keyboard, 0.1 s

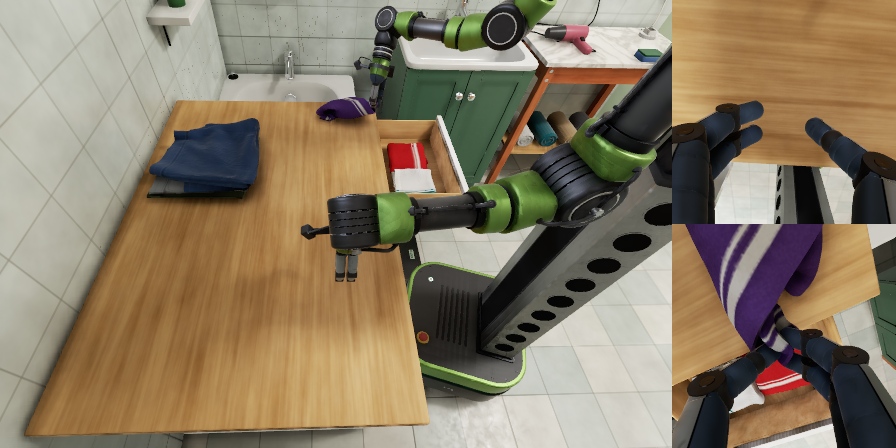R 153 652 1046, -1 100 1, 32 0 95, 0, tips 0 -11 146, 12 4 147, -12 4 146. L 37 612 384, 0 100 0, -1 0 100, 36, tips 0 27 146, 12 -26 147, -12 -26 147. Base. Camera 1564, 3 78 62, 100 -3 0

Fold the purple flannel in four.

R> a2 r10 s5 i1 j1
